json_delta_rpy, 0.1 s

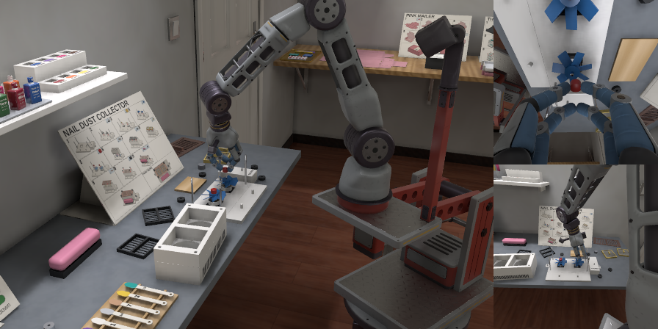R 638 -285 872, -28 -20 -94, 57 -82 0, 14, tips 18 -15 147, 18 15 147, -18 8 144, -18 -7 144. Base. Camera 1489 954 1530, -55 -73 -40, -80 60 0

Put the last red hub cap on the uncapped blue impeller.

{"arm": {"position": {"x": -0.5, "y": 0.6, "z": -0.2}, "grip": 0.00, "index": {"index_x": 0.0, "index_y": 1.3, "index_z": 0.3}, "ring": {"ring_x": 0.0, "ring_y": -1.0, "ring_z": -0.2}}}
